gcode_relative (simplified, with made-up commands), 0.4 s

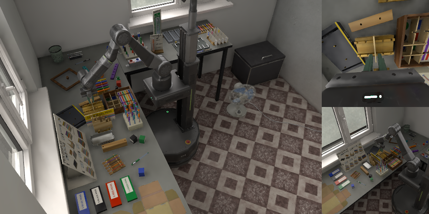R 591 -29 110, -1 0 -100, -100 6 1, 14. Base. Camera 735 1463 1514, -28 -63 -72, -90 43 -2

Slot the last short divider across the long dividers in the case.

G91 G1 X-0.1 Y-0.1 Z-4.0 A0.0 B0.0 C-0.2 S13.9
